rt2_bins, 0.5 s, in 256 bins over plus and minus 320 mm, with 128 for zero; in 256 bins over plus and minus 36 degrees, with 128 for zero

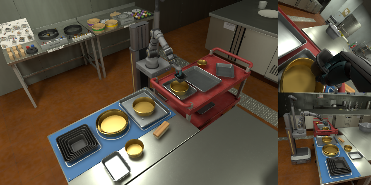R 567 -129 1003, 10 0 -99, 99 -2 10, 0, tips 14 29 106, 17 39 98, 4 39 95. Base. Camera 1474 -1130 1990, -63 42 -66, 58 81 -5

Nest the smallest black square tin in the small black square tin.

0 128 128 128 128 128 128 255 128 128 128 128 128 128 128 128 128 128 126 128
